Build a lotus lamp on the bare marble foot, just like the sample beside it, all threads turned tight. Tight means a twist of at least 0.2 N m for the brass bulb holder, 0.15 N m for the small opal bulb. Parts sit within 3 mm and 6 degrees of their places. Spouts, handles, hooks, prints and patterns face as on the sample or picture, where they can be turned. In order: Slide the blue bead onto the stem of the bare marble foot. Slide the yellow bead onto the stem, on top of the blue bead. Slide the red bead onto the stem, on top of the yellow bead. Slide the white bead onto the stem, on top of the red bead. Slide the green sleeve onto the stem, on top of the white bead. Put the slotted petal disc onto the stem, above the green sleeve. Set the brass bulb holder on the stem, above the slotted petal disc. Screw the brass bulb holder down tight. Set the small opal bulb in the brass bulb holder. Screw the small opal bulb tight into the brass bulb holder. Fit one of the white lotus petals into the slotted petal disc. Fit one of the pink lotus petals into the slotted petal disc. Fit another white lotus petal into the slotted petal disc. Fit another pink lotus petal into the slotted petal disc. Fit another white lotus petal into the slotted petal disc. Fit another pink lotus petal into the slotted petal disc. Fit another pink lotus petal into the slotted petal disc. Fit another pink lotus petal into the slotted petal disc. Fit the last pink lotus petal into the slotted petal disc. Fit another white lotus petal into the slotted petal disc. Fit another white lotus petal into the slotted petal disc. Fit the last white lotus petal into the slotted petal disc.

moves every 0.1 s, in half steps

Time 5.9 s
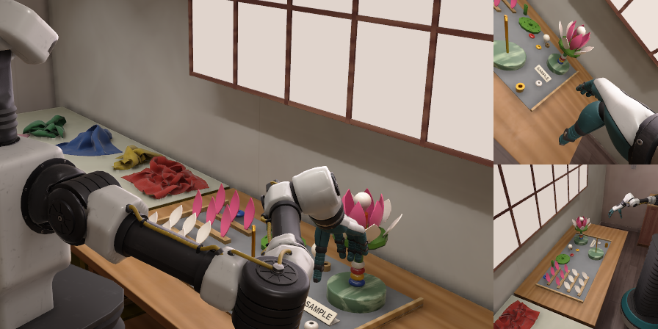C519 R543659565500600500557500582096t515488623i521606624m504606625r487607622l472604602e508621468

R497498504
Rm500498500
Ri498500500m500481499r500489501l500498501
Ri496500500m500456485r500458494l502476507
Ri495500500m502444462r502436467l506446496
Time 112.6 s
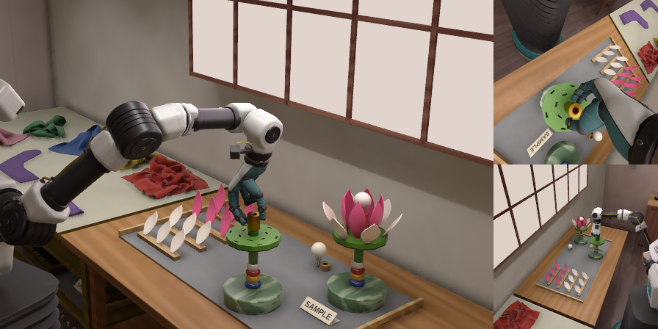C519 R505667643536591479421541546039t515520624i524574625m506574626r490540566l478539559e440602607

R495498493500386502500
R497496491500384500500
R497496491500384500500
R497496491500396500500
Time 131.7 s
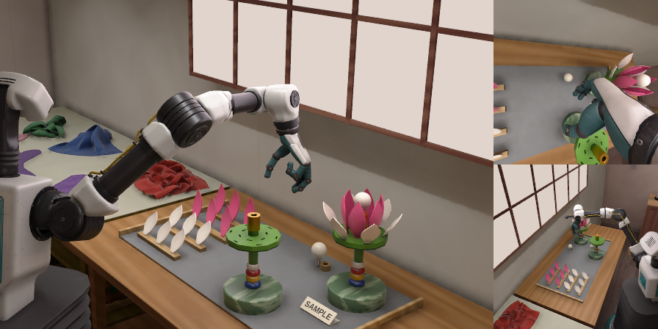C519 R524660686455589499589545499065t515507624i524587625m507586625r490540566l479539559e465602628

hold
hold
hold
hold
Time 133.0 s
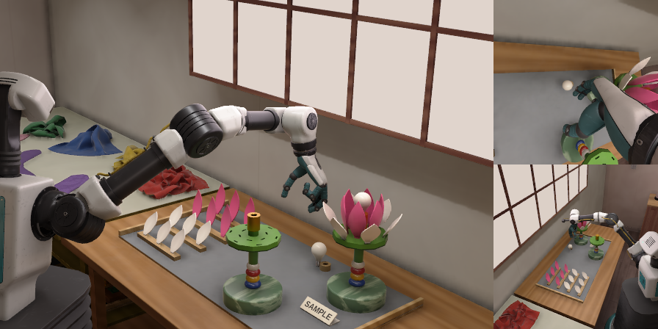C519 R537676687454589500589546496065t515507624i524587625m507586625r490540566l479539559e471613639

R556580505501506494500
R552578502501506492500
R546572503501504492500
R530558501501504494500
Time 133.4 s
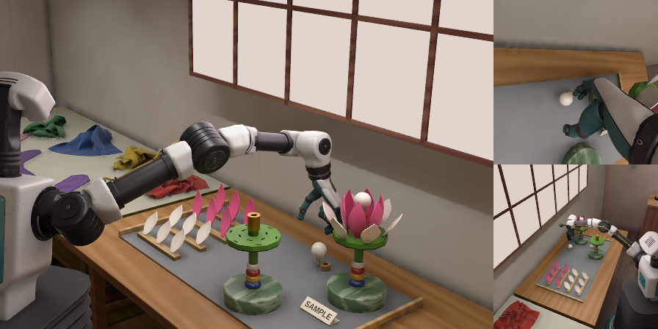C519 R548692689458591502590542494065t515507624i524587625m507586625r490540566l479539559e475627649

R516538499
R504518499503502496500
hold
R494496497
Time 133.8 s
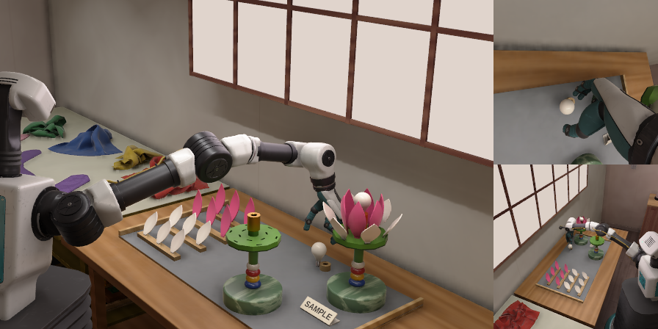C519 R551698689460591504591541493065t515507624i524587625m507586625r490540566l479539559e475632652

hold
hold
hold
hold
R493494495
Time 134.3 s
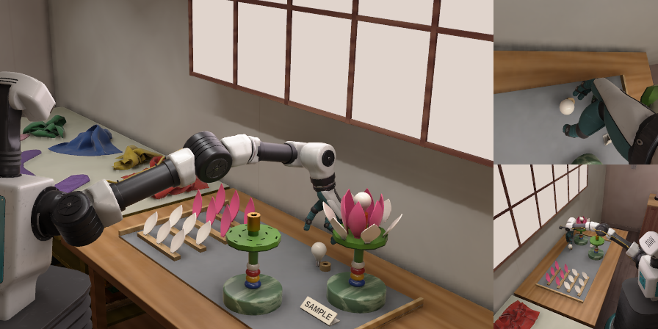C519 R551698689460591504591540493065t515507624i524587625m507586625r490540566l479539559e475632652

R491494494
hold
hold
R494496497500500500500
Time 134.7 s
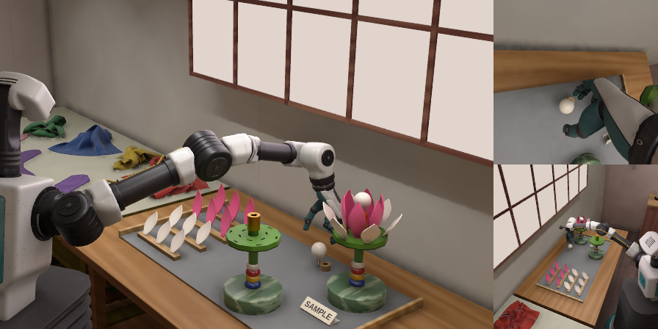C519 R551698689460591504591540493065t515507624i524587625m507586625r490540566l479539559e475631651

hold
R494498497t500506500i500494500m500495500
R492510497
R492526497m500495500
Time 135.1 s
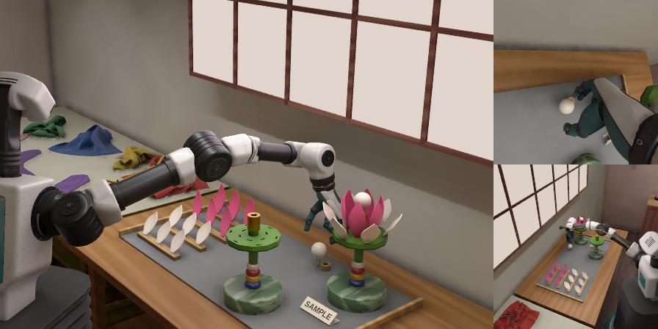C519 R551699689460591503591541493057t515511624i524583625m507583625r490540566l479539559e476631651

R494540497t500505500i500495500m500495500
R494546499t500504500i500495500m500495500
R494538499t500504500i500495500m500495500
R494526497t500504500i500495500m500495500
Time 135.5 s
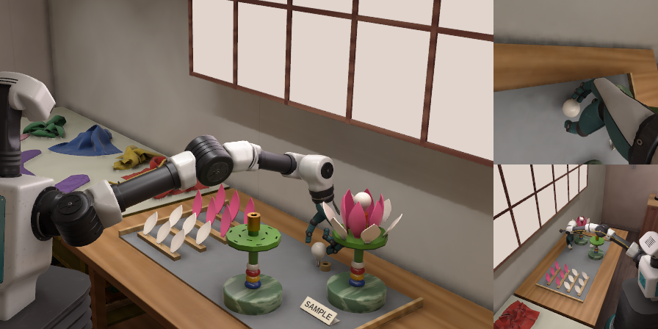C519 R551707689459591503591541493047t515515624i524577625m507577625r490540566l479539559e476634652

R494510497500500500500t500504500i500495500m500495500
Rt500504500i500495500m500495500
Rt500504500i500495500m500495500
Rt500504500i500495500m500494500
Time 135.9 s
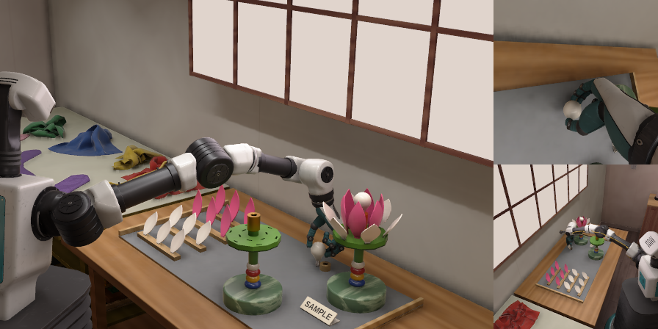C519 R551709689459591503591541493037t515520624i524571625m507571626r490540566l479539559e476636653

Rt500504500i500495500m500494500
Rt500502500i500499500m500499499
Rt501508498i499498499m500498498r500500499l500501499
Rt501513498i499496499m499496498r500500497l500500497
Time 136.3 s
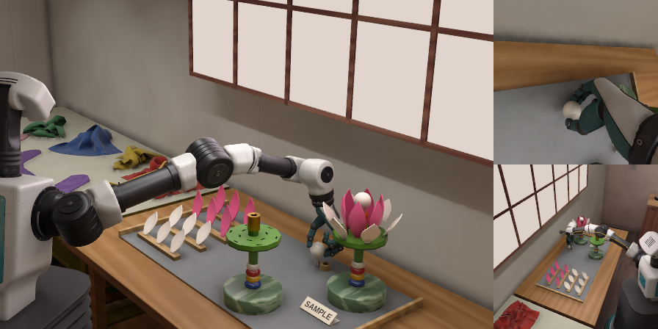C519 R551709689459591503591541493035t515520624i524570625m507570625r490540565l479539559e476636653

Rt501514497m499494498l501500497
R494486497i499493499m500493498r500500497l501500497
R494466497i499492498m500492498r500500497l501501497
R492452497500488500500
